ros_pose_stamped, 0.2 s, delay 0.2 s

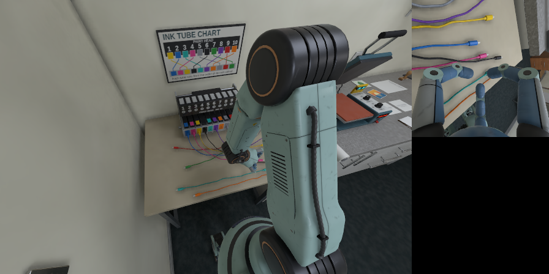R 329 -138 921, 14 -63 -76, -77 -55 32, 28, tips 0 -22 133, 19 11 133, -19 11 132. Base. Head -14 52. Camera 43 191 1556, 60 -15 -78, -25 -97 0
pose: {position: {x: 0.3288, y: -0.1376, z: 0.9208}, orientation: {x: 0.857, y: -0.383, z: 0.205, w: 0.276}}
gripper: {position: 0.0285}
thumb: {thumb_x: 0.0000, thumb_y: -0.0223, thumb_z: 0.1325}
index: {index_x: 0.0192, index_y: 0.0110, index_z: 0.1325}
middle: {middle_x: -0.0194, middle_y: 0.0110, middle_z: 0.1324}
base: {forward: 0.0000, left: 0.0000, turn_left: 0.000}
head: {pan: -0.251, tilt: 0.899}

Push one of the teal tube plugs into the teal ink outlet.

pose: {position: {x: 0.2898, y: -0.1728, z: 0.9004}, orientation: {x: 0.818, y: -0.474, z: 0.164, w: 0.281}}
gripper: {position: 0.0287}
thumb: {thumb_x: 0.0000, thumb_y: -0.0226, thumb_z: 0.1326}
index: {index_x: 0.0193, index_y: 0.0110, index_z: 0.1324}
middle: {middle_x: -0.0195, middle_y: 0.0110, middle_z: 0.1323}
base: {forward: 0.0001, left: 0.0000, turn_left: 0.000}
